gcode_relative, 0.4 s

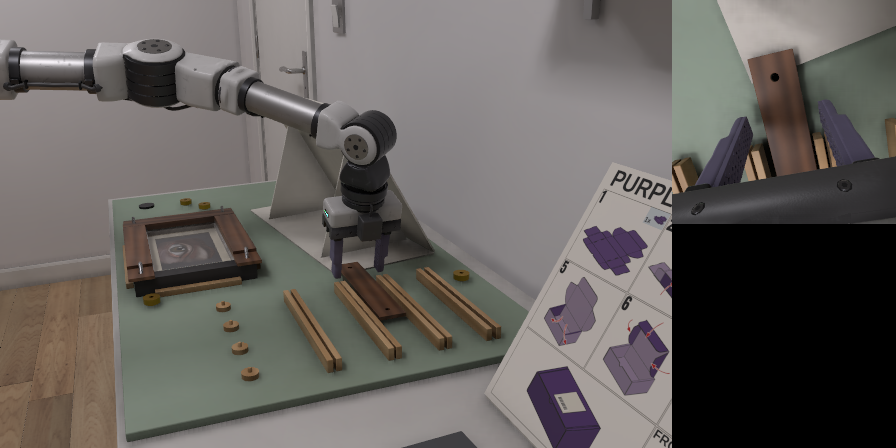R 732 -440 42, 10 24 -97, 92 -38 0, 60. Base. Camera 61 -1201 456, 60 73 -32, 76 -65 -4

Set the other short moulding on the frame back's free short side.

G91 G1 X0.2 Y0.3 Z-9.8
